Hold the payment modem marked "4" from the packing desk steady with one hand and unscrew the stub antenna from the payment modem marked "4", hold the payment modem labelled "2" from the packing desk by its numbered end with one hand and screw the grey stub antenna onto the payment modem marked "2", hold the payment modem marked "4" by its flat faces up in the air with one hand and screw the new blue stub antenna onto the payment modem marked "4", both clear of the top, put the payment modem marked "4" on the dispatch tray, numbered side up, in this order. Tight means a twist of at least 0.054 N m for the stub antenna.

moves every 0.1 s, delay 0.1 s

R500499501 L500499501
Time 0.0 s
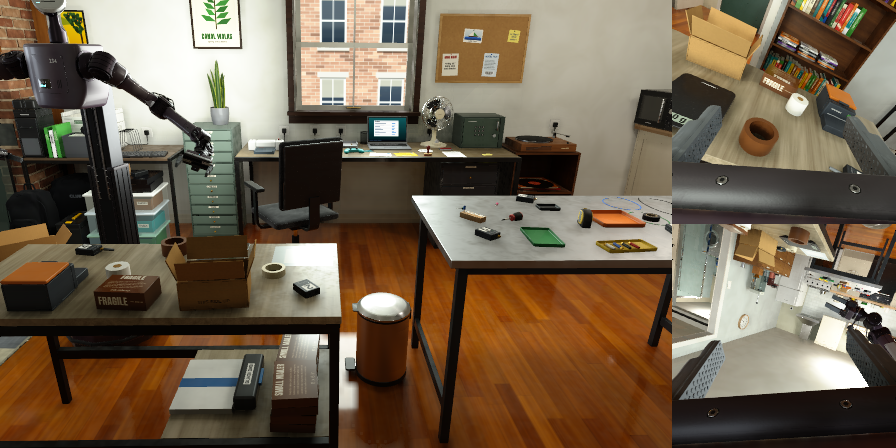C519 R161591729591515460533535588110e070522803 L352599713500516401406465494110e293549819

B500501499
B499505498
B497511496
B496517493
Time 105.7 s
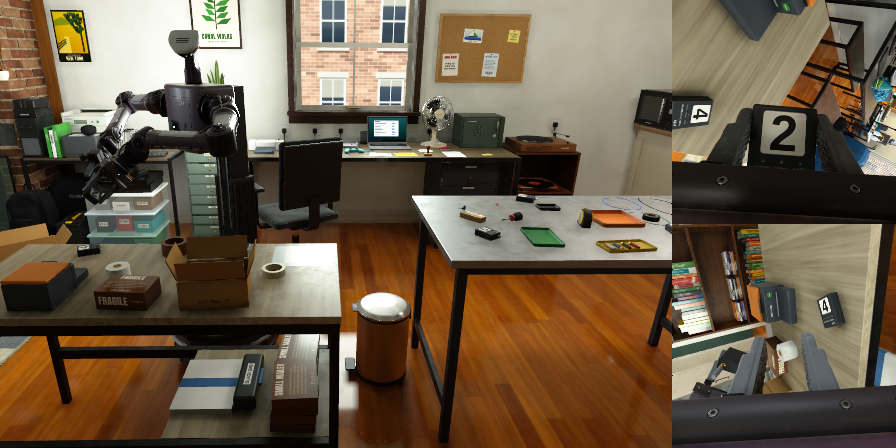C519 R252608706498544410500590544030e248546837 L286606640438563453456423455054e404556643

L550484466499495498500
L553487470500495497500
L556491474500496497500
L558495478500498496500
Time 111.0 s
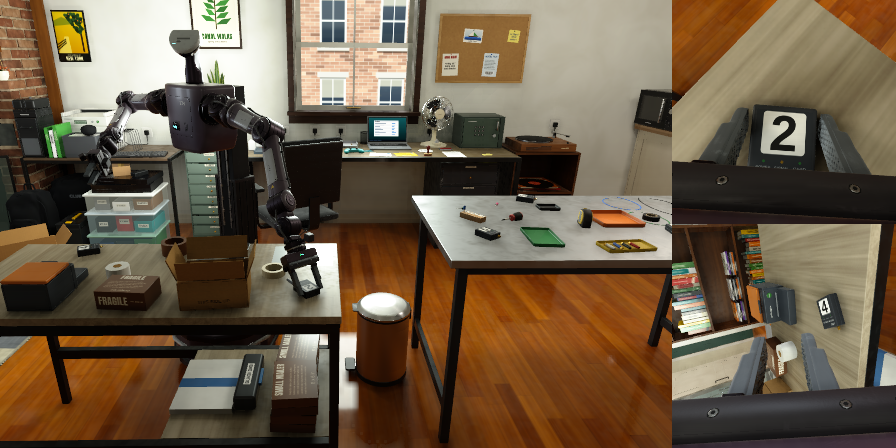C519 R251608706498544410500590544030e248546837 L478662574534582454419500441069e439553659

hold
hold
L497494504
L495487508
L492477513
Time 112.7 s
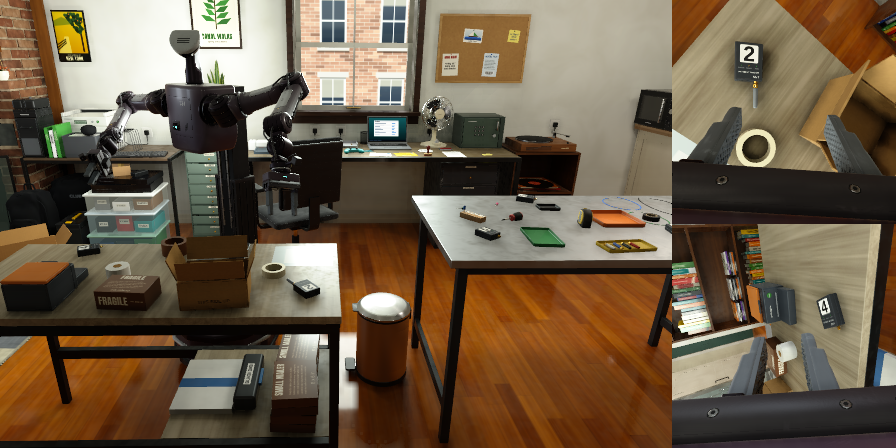C519 R251608706498544410500590544030e248546837 L453606598504589454418477448074e459516700

L444500521499513503500
L444512519498514501500e503505504
L445519518498514500500e503508496
L446522516497513499500e501508488
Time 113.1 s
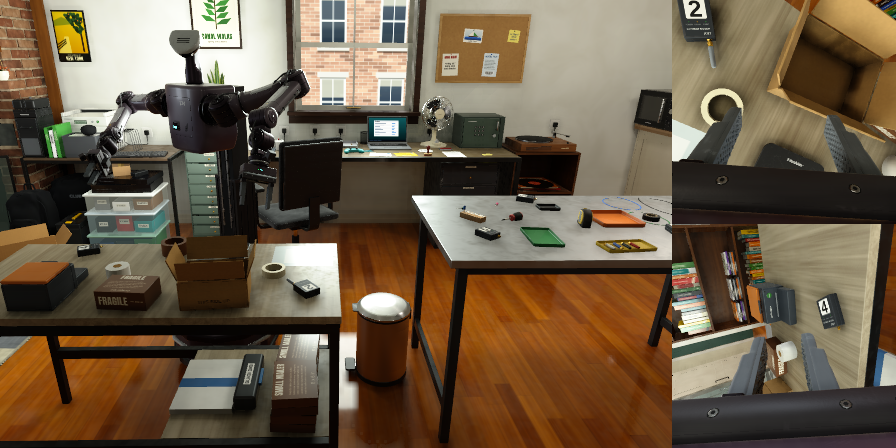C519 R251608706498544410500590544030e248546837 L429605607491588453411472465074e460516705

L446523516496513499500e499508483
L446524516496513499500e498511478
L447524516496514498500
L447523516496514498500
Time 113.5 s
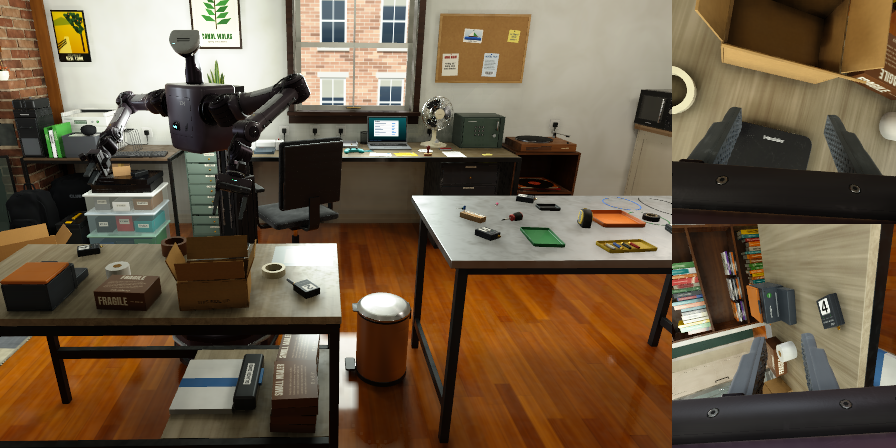C519 R251608706498544410500590544030e248546837 L405615614483586452405473485074e460520698

L447524517496513498500
L446523517495513498500
L446522517495513498500
L447520518495513498500
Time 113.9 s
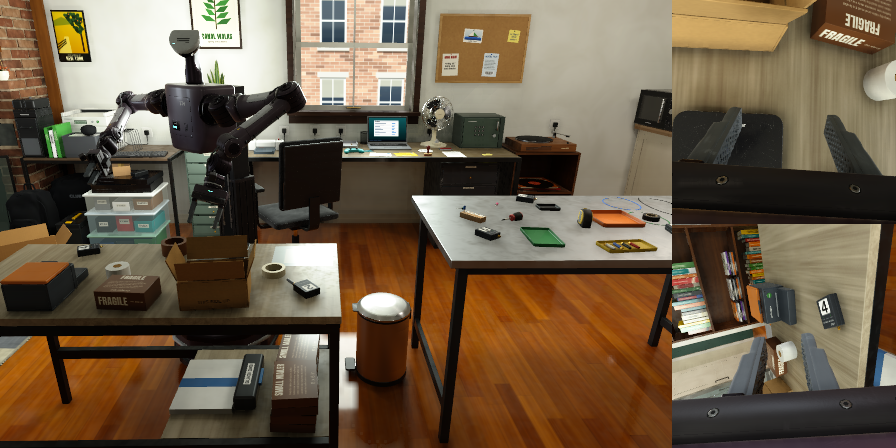C519 R251608706498544410500590544030e248546837 L381626621476583450403476506074e456526683

L446519519495514498500
L445517521495515498500
L445514522496516498500
L446511523496516497500
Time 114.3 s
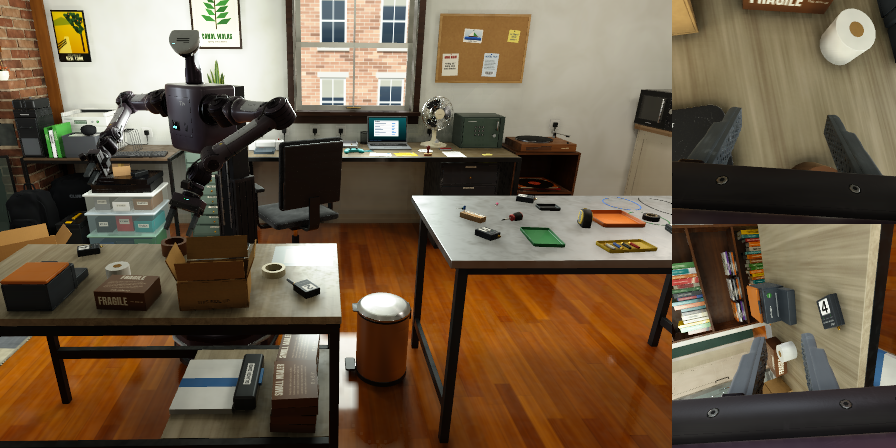C519 R251608706498544410500590544030e248546837 L357635629468581450406481529074e447539666

L446509525497517497500
L445506527497518497500e462529475
L445504528497518497500
L445502529497518498500
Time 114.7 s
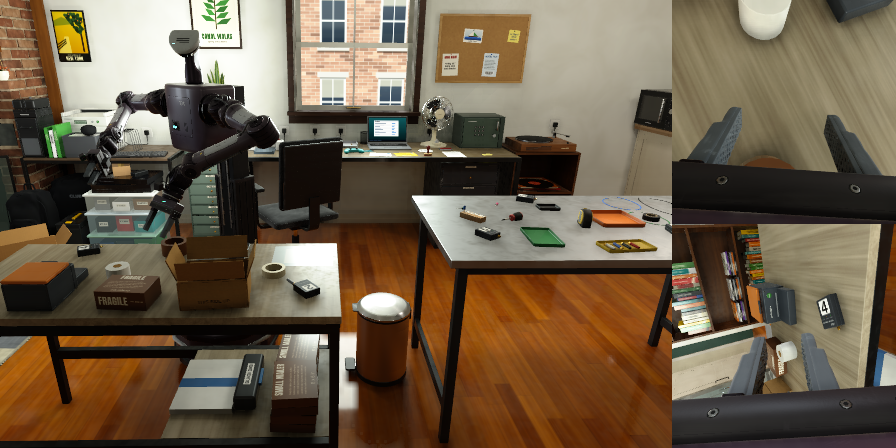C519 R251608706498544410500590544030e248546837 L333640640460580456416487553074e433553654

L446502529497518498500
L446501529496518498500
L447501529495518498500e450519490
L447503528496518499500e450514493
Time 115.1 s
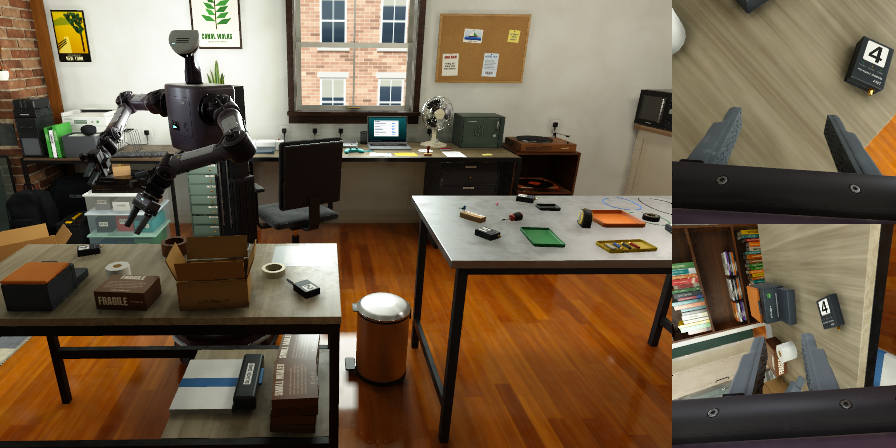C519 R251608706498544410500590544030e248546837 L308641652452580464433493574074e413564647

L449505524496516500500
L456512515497513500500
L464518506498508500500
L477518500499504500500
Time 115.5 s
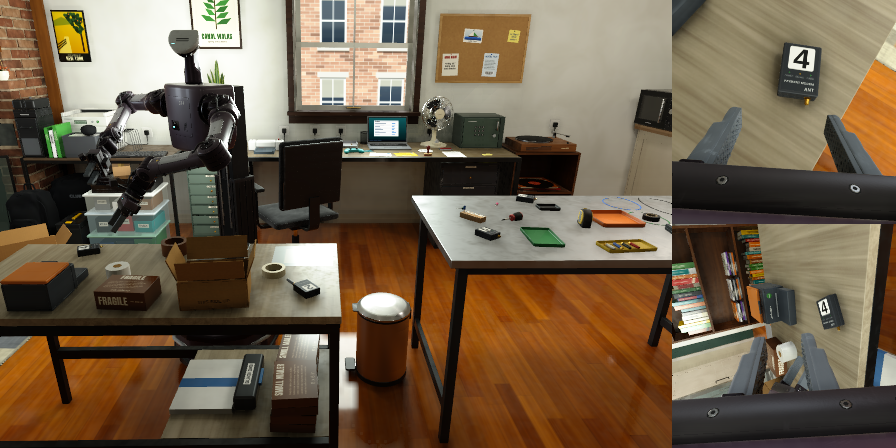C519 R251609706498544410500590544030e248546838 L286644662445578471453499588074e393570646

L489513498
L497506498
hold
hold
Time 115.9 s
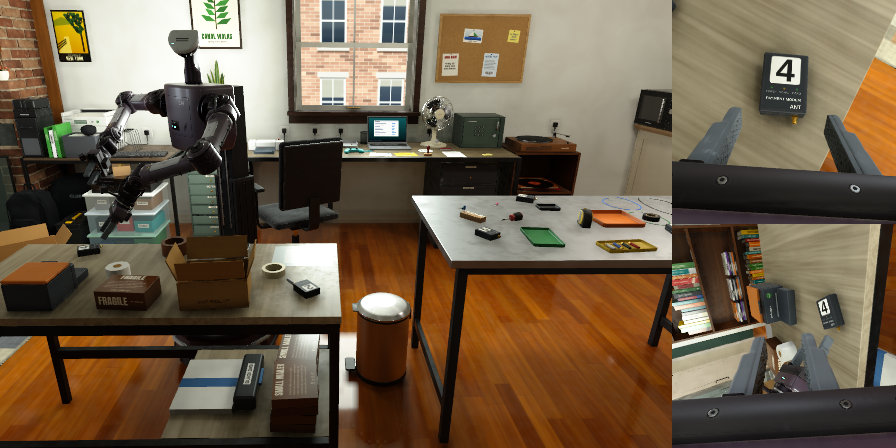C519 R251608706498544410500590544030e248546838 L279650662444578473456500590074e386573647

hold
L501500500
hold
L499502499
L496507497
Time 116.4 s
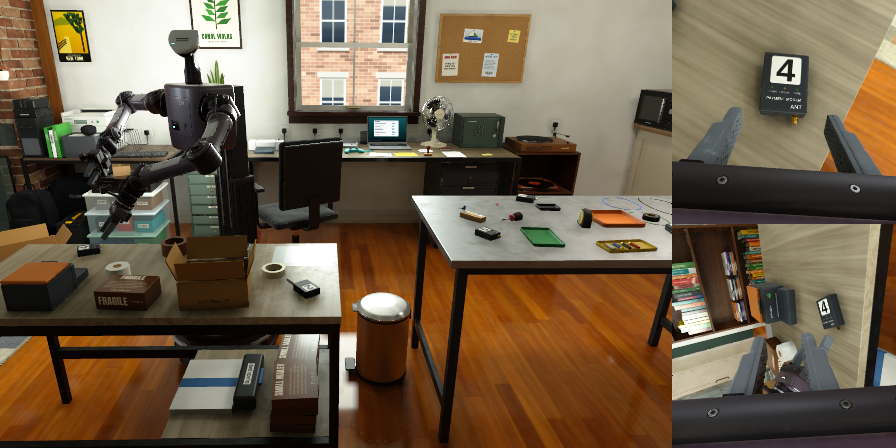C519 R251608706498544410500590544030e248546838 L279650662444578473456500590074e386573647

L492513496
L488518494
L487520493
L487519493
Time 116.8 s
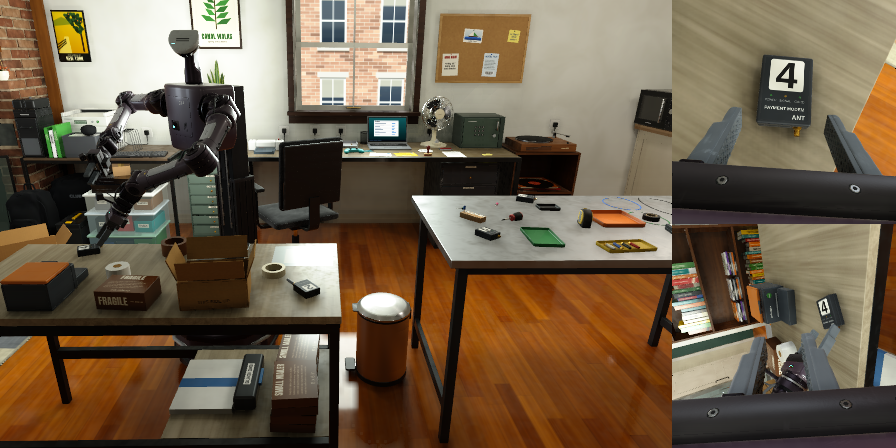C519 R251608706498544410500590544030e248546838 L275656660444578473456500590074e382575649

L490515495
L494509497
L498504498
hold
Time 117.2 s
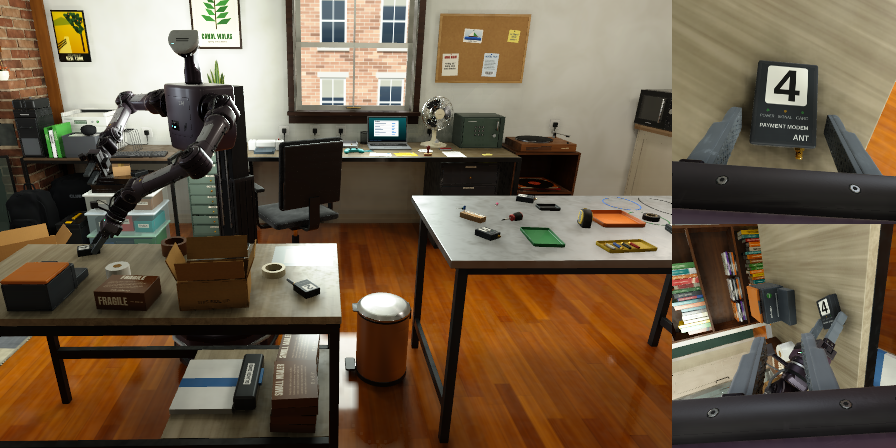C519 R251608706498544410500590544030e248546838 L270663658444578473456500590074e377577651

hold
L501499500
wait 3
L502499500
hold
hold
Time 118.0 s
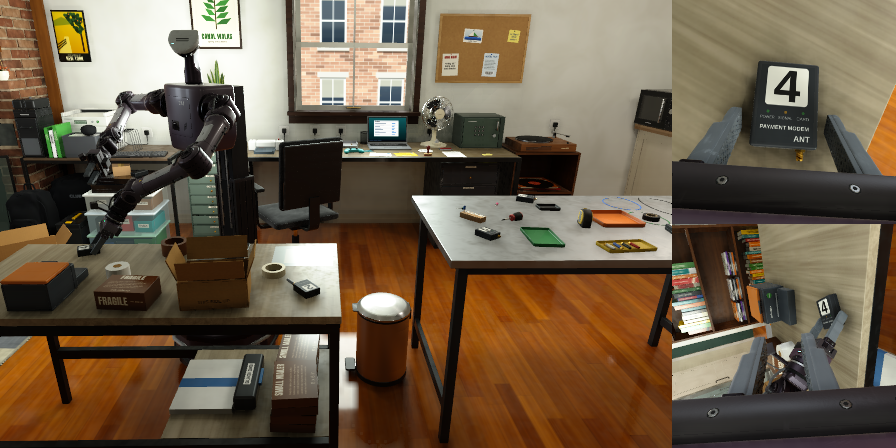C519 R251608706498544410500590544030e248546838 L270663657444578473456500590074e377578651

hold
L501500500500500501460
L501500500500500501460
L502499500500500500460
hold
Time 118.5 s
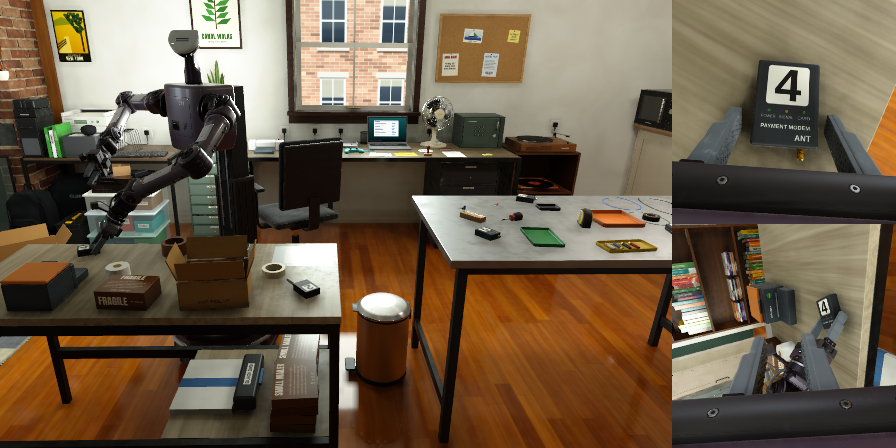C519 R251608706498544410500590544030e248546838 L270663657444578473456500590074e377578651

L501499500500500500460
L501500500500500500460
L501500500500500500490
L501500500500500500490
L501500500500500500490
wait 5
R506501497499498501519 L501493500
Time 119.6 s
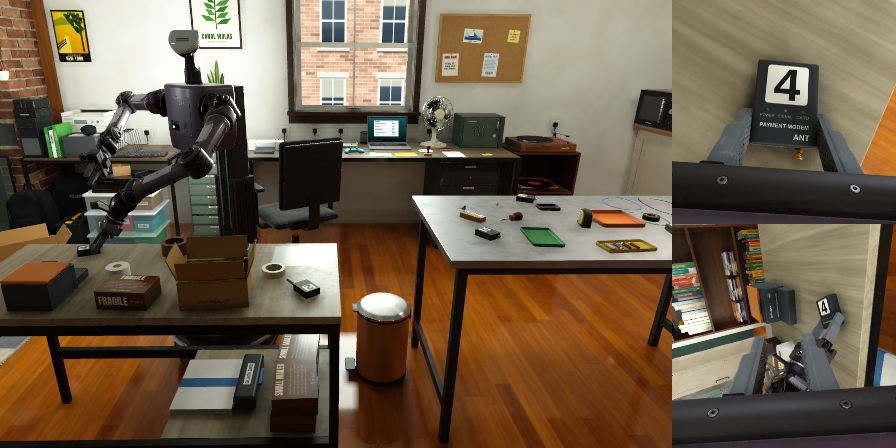C519 R251608706498544410500590544030e248546838 L270663657444578473456500590054e377577651

R511503493497495501500 L502485500500502500500
R518506487495491502500 L506472502500507501500
R525509481494487503500 L512464505500513502500
R531512477492483504500 L519460507499522504500
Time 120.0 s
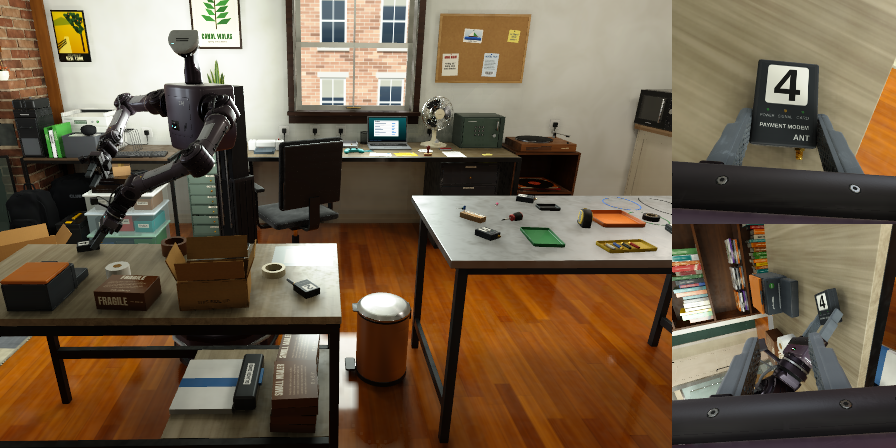C519 R254610704502542409497591541043e246549835 L270659658443578474459500591054e380575649

R534513475490482504500 L526461510499529506500
R536514474490482504500 L529463512499532508500
R535513475489482504500 L530464513498533510500
R531512477489484504500 L529466513497532512500
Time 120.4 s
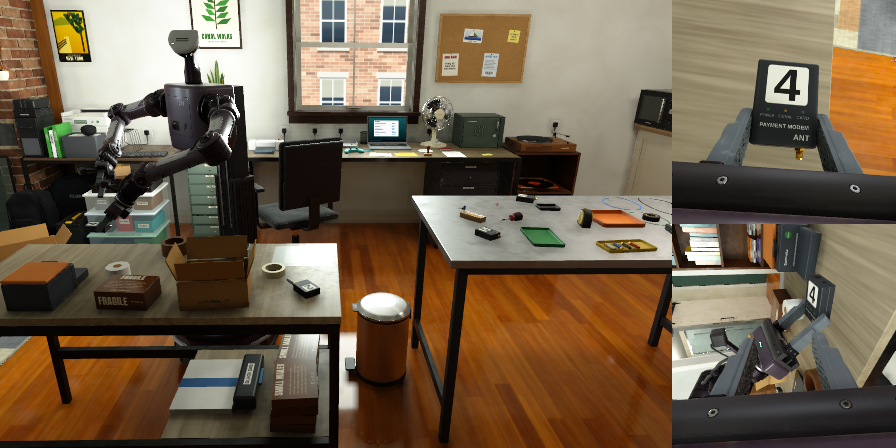C519 R269616692527529408481595524049e242560823 L281640662431573499499500600054e398563644

R527511482491487503500 L527468512497528513500
R520507488493490502500 L520475509498521510500
R512504493496494501500 L513484506499513506500
R505502497 L506492503499506503500
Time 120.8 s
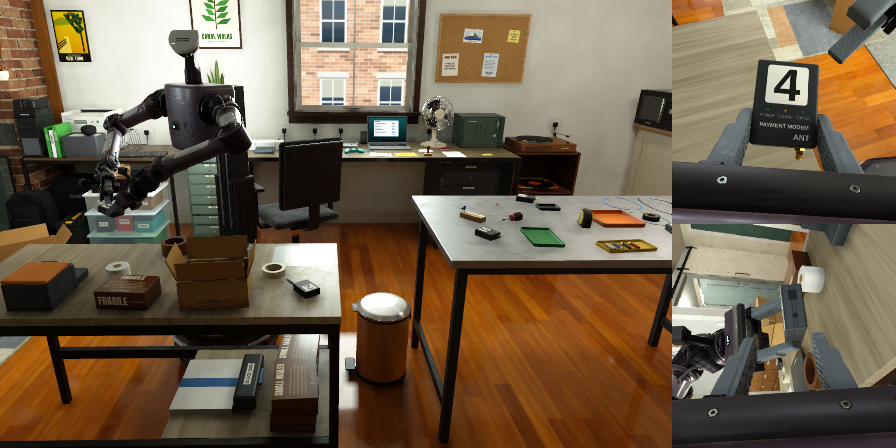C519 R280621683545518412474596506049e241570811 L292628666425561526538507592054e414555645

L501497501500502502500
R500499501500500500500 L500499501
R500499501 L501499501500500500500
hold
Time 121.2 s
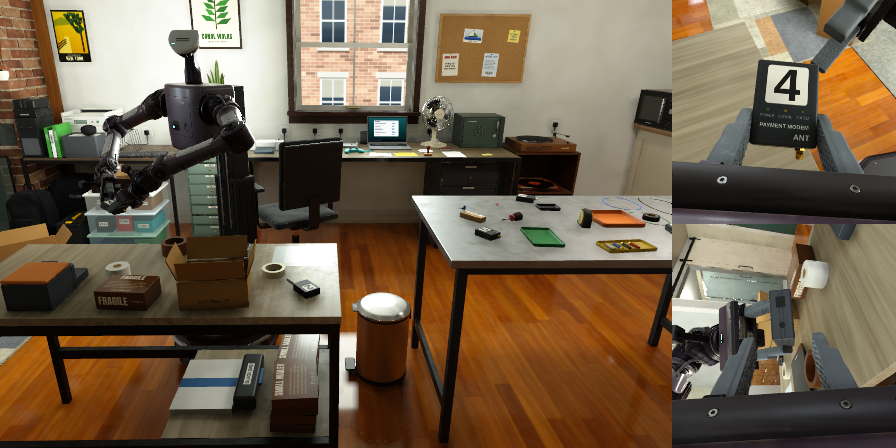C519 R282622682546517413473596504049e241571810 L293626667425559530543508590054e415555646

L500499500
hold
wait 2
R501499500 L500500502
hold
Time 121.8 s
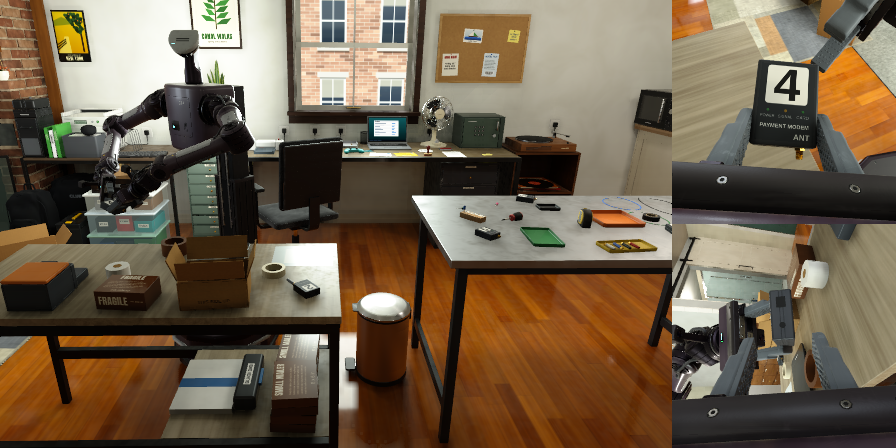C519 R282621682546517413473596504049e241571810 L293626667425559530543508590054e415555646

L500499501
hold
hold
R502500498
R505501493e499503489
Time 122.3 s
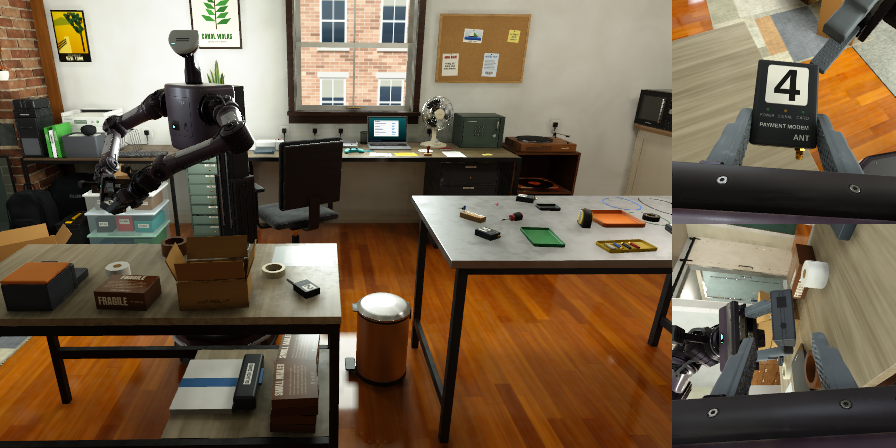C519 R282621682546517413473596504049e241571809 L293626667425559530543508590054e415555646

R508502487499500500500e499506484
R510503484
R510503483
R510502484
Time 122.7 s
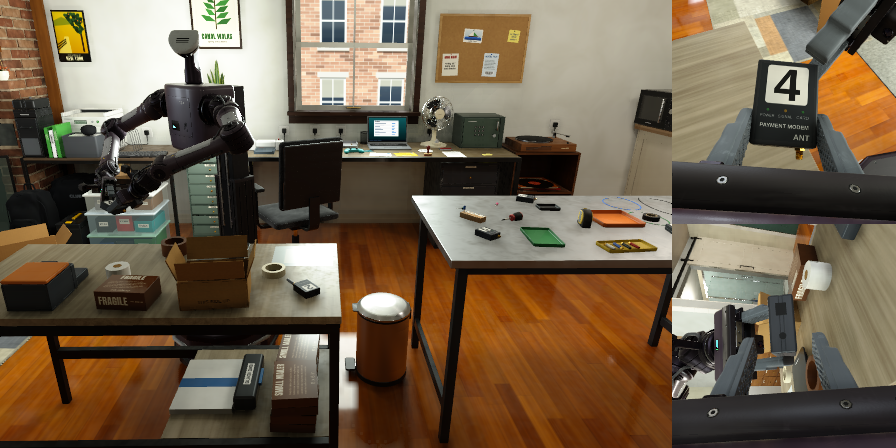C519 R285623676546516413473596503049e241574804 L293626667425559530543508590054e415555646

R507502489 L501499501
R505501494
R502500498
hold
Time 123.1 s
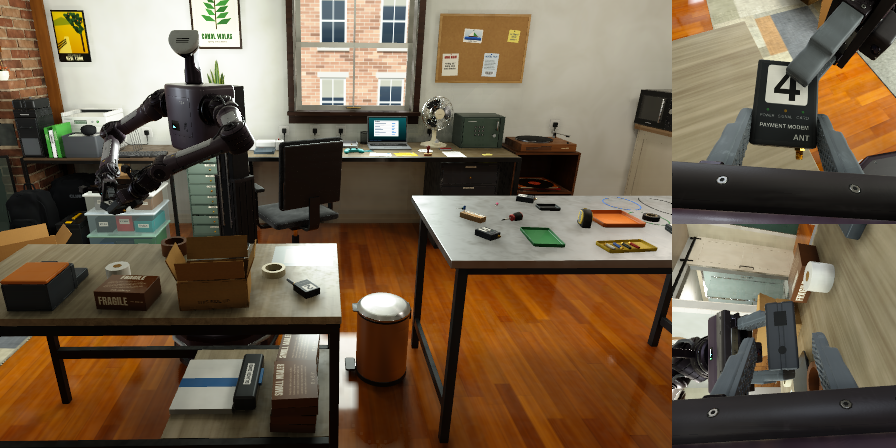C519 R288624671546516413473596503049e242577799 L293626667425559530543509590054e415555646

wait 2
R501499501500500500460
R501499501500500500460
R500499501500500500460
hold
R500500501500500500460
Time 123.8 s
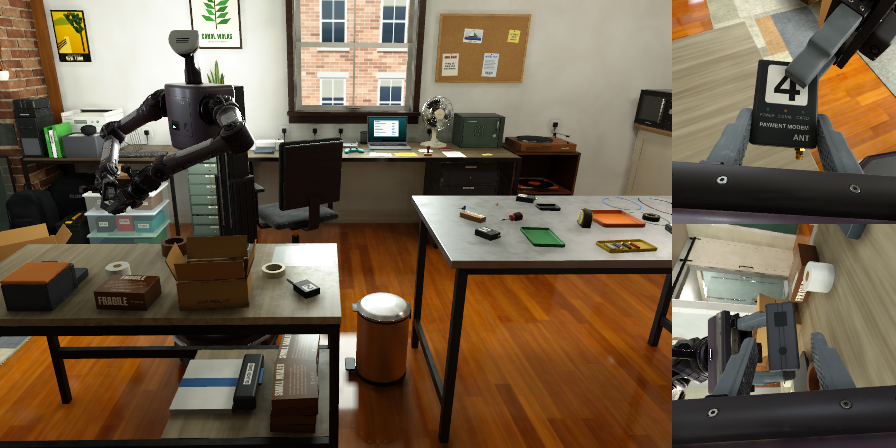C519 R288624671546516413473596504047e242577799 L293626667425559530543508590054e415555646

R501500501500500500467
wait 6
L500499501500500500524
hold
hold
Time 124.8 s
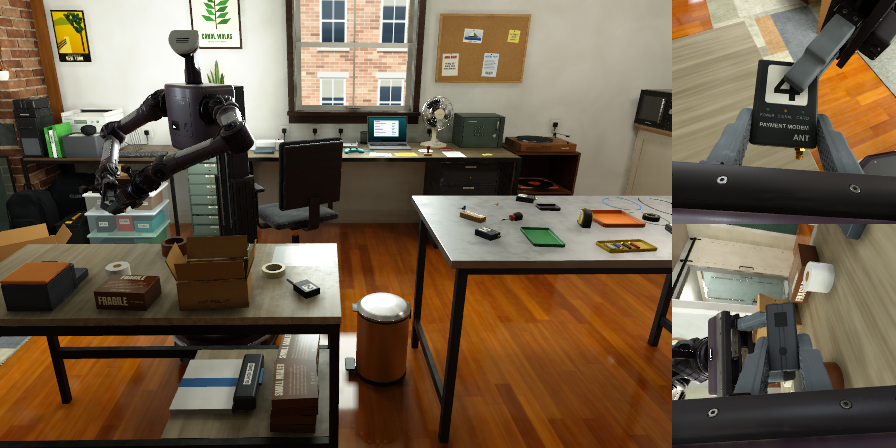C519 R288624671546516413474596504023e242577799 L293626667425559530543508590054e415555646

hold
hold
R500498501
hold
hold
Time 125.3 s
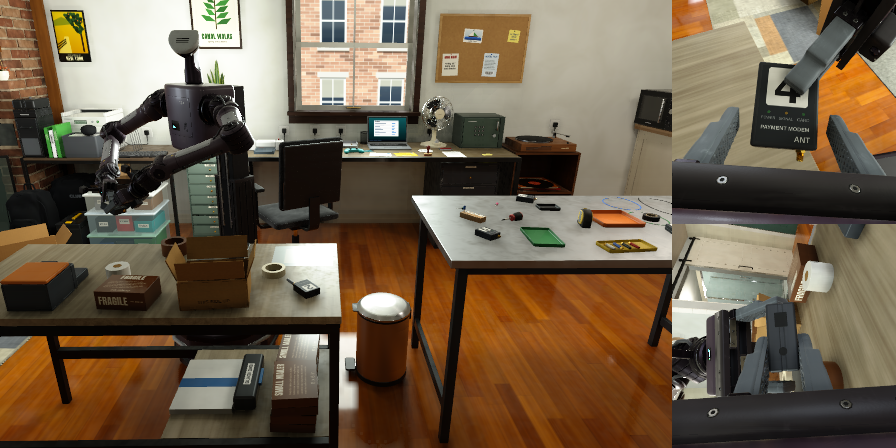C519 R288624671546516413473596504023e242577799 L293626667425559530543508590078e415555646

hold
R500497501 L501497501e498497499
R500492501e499492497 L501492501e497491499
R500485501e500485497 L500485501e497485499
R501478501e500480498 L500479501e498480499
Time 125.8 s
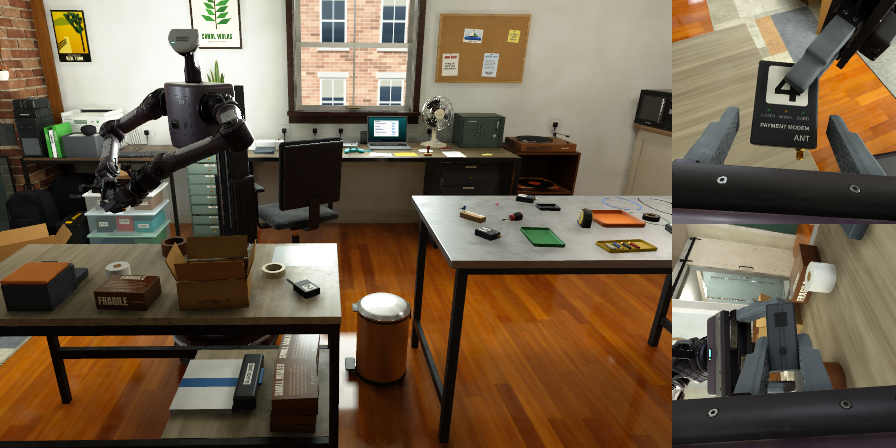C519 R288621671546516413473596504023e242575798 L293624667425559530543508590078e415553646

R501473501e499478500 L501474501e499478499
R500476501e499480500 L501476502e499480500
R500479501e500481499 L500479501e498482500
R501480501e500481499 L500479501e498481499
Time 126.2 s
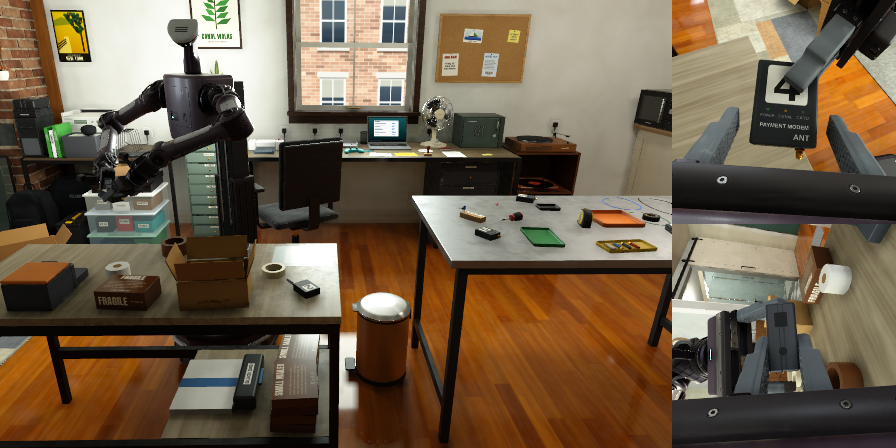C519 R288611671546516413473596504023e241566799 L293613667425559530543508590078e415544646

R501480501e500481499 L500480501e498481499
R500480502e500481499 L501480502e498481499
R500480501e500481499 L501481502e498481499
R501481501e501482498 L500481501e498482499
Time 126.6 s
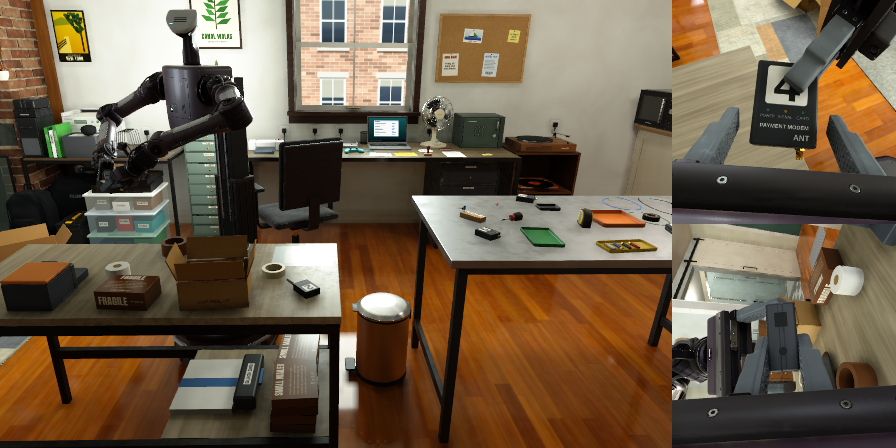C519 R288602671546516413473596504023e241557799 L293605667425559530543508590078e415535646

R501483501e501482498 L500483501e497482499
R500487501e501484497 L501487501e496484499
hold
hold
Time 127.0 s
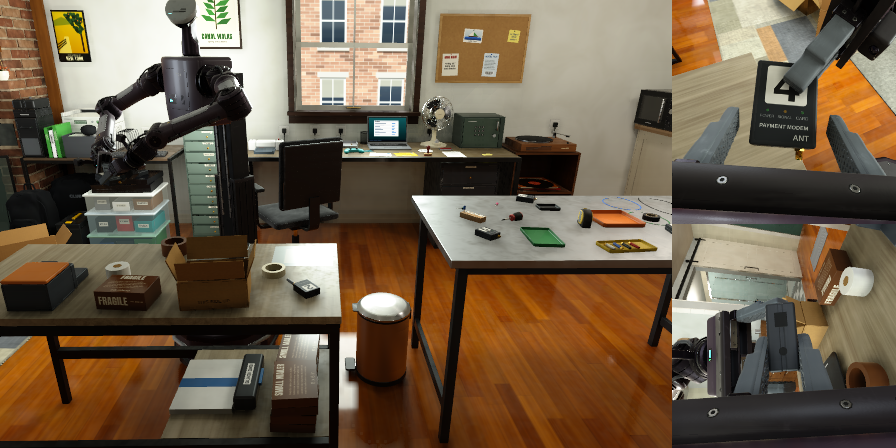C519 R288596671546516413473596504023e241549798 L293598667425559530543508590078e415527645

R501499501
hold
hold
L505495499
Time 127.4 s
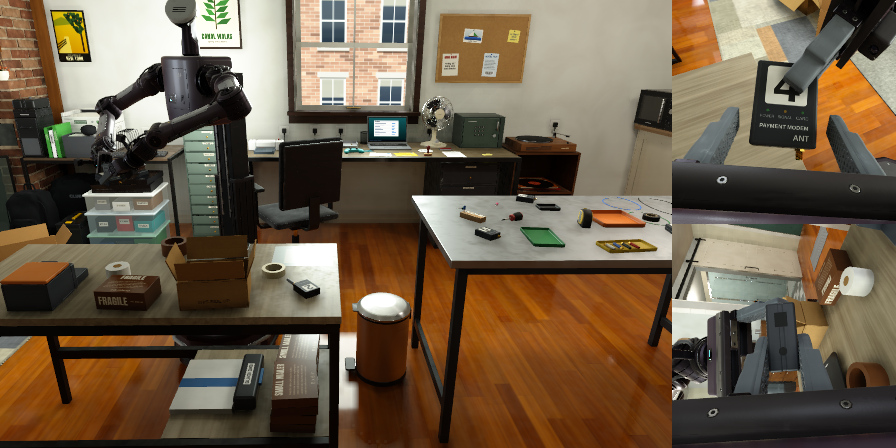C519 R288596671546516413473596504023e242549798 L293599667425559530543508590078e415527645

L510491497
L519487493500499500500
L527485488501497498500
L534488480502492495500
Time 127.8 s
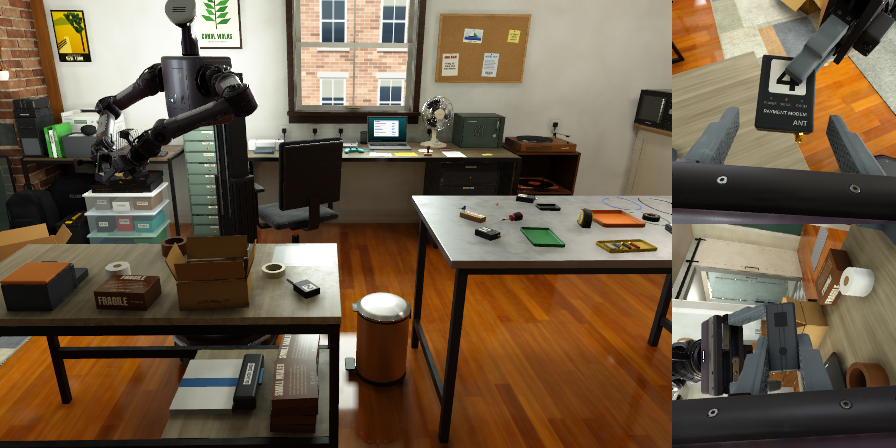C519 R288596671546516413473596504023e242549798 L297595665425559529542508590078e420524647

L539494472503486491460
L542501465503481489460
L543506462504477488460
L543508460504475488500
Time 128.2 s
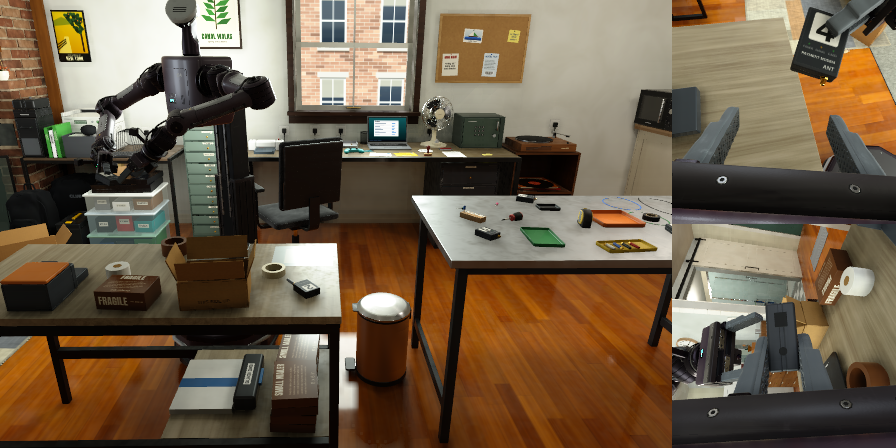C519 R288596671546516413473596504023e242549798 L316593650429569514519500598078e434519654

L544508459503474489460
L544508460503473490465
L544508460502472491500
L544508460501472492500
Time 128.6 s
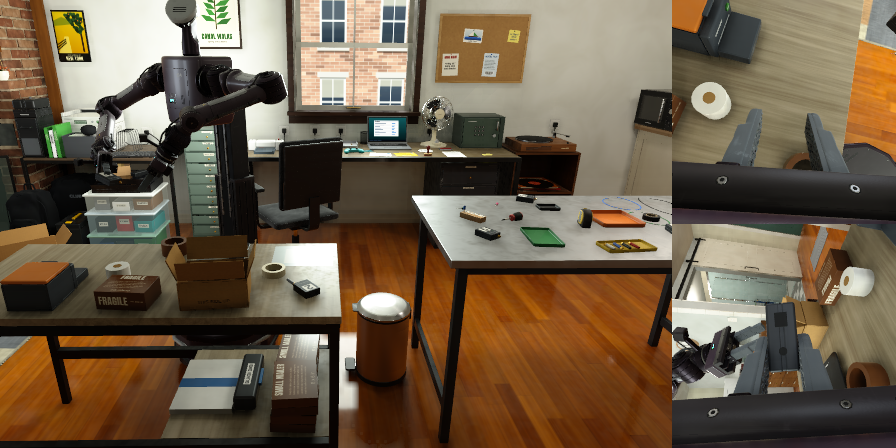C519 R288596671546516413473596504023e242549798 L335597632439579492478494597035e443515662

L545507460501472494500
L545506459499472496500
L545506460498472496500
L545506460498471497500
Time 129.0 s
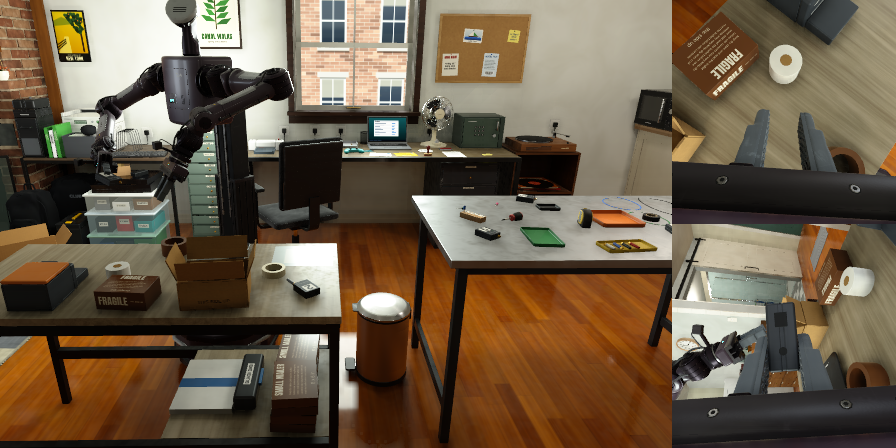C519 R288596671546516413473596504023e242549798 L355600613455584469439497579025e448513667

Re500499499 L545506461497472499500e503502504
L545506461495472500500
L545504460494472501500
L544505464494473502500
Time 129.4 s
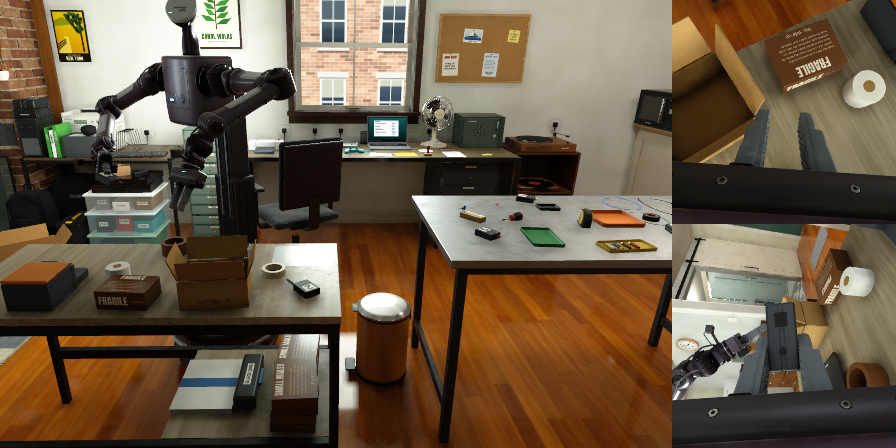C519 R288596671546516413473596504023e242549798 L375603595474582449411501546025e450513669

L540504467493476502500
L529502475494482502500
L519501485496488501500
L509499494
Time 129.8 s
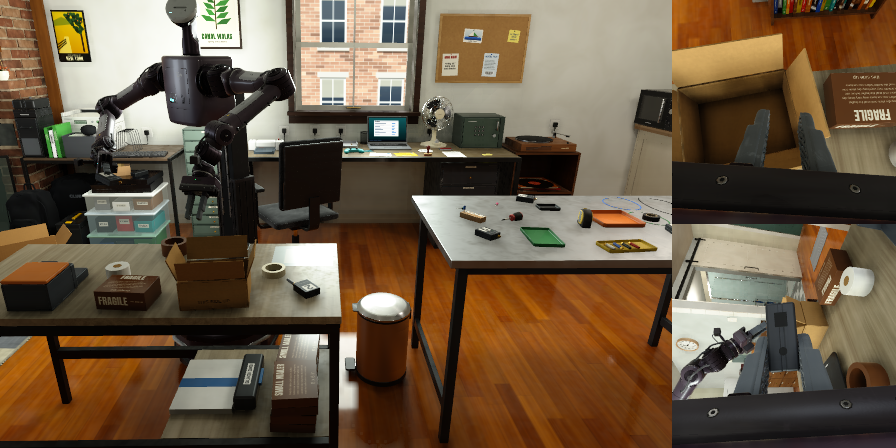C519 R288596670546516413473596504023e242549798 L390605581490576436401500516025e449513668

L502499500499499500500
hold
hold
hold
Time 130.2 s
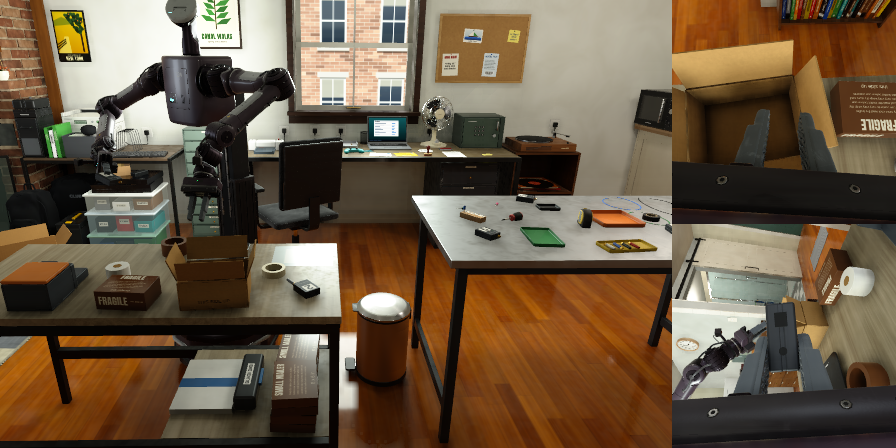C519 R288596671546516413473596504023e242549798 L392606580491576435401500513025e449513668

hold
hold
L499498502
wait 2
L500499502
hold
B499500500
B496502500
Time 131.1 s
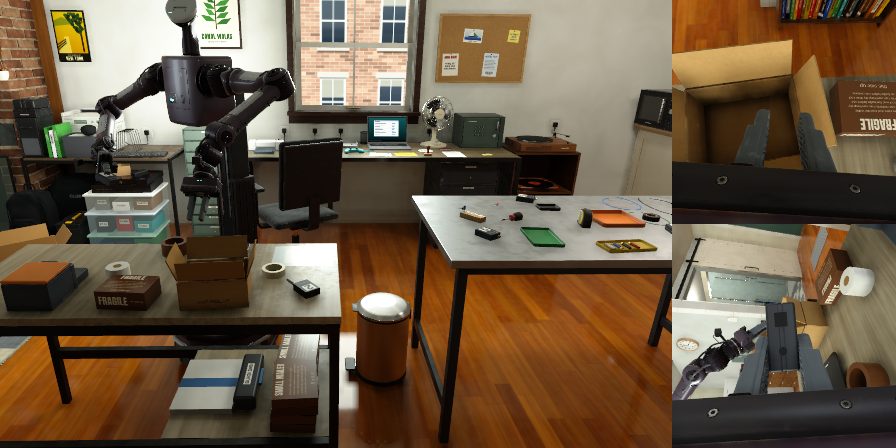C519 R288596671546516413473596504023e242549798 L392606580491576435401500513025e449513668

B492504500
B488505500
B484507500
B480509500
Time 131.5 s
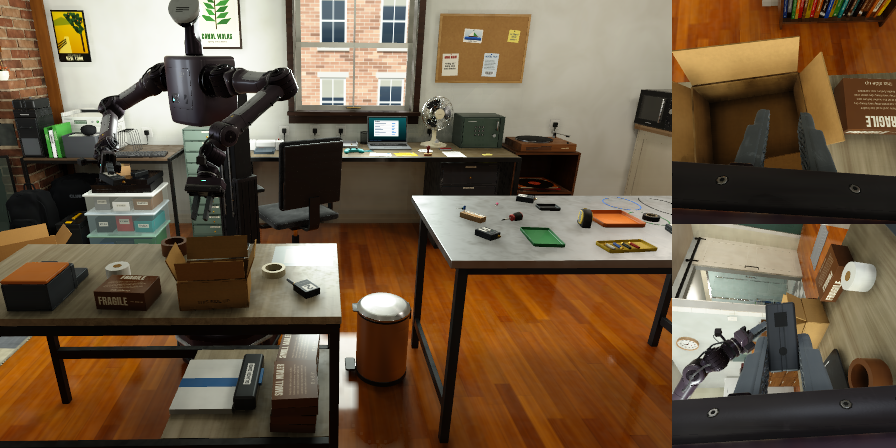C519 R292596672546516413473596504023e245549800 L395606582491576435401500513025e452513670

B476511500
B472512500
B469514500
B465516499
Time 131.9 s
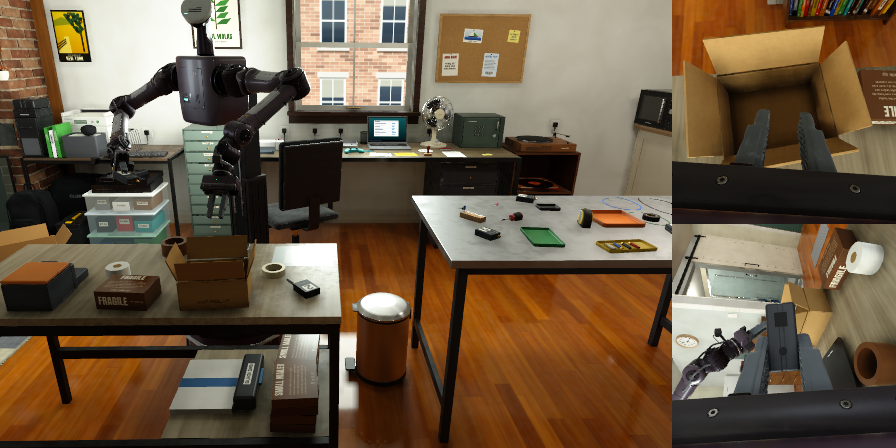C519 R303596677546516413473596504023e255549804 L407606587491576435401500513025e462513674

B462517499
B458518500
B455520500
B452522500
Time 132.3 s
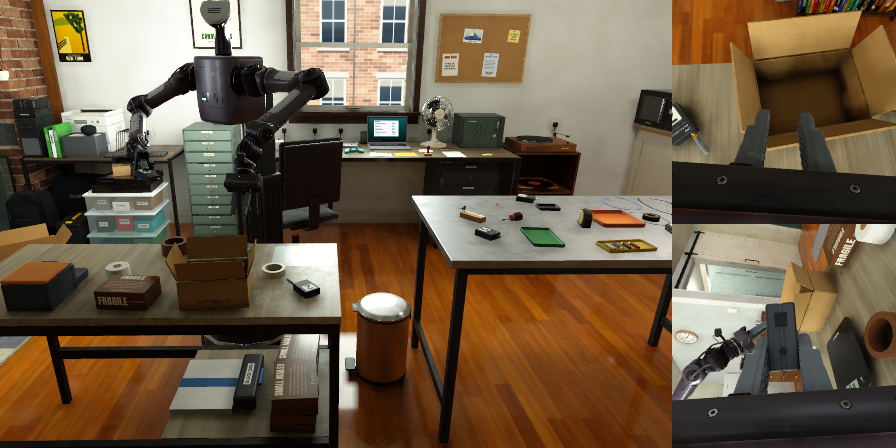C519 R320596685546516413473596504023e272549811 L424606595491576435401500513025e479513681

B449523500
B446523500
B444524499
B442526499
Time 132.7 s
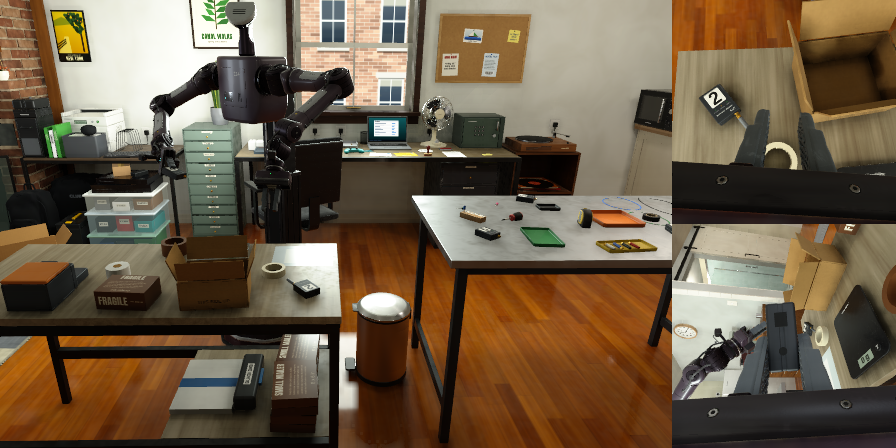C519 R343596695546516413473596504023e294549821 L447606604491576435401500514025e501513691

B440527500
B438528500
B437528500
B435529499
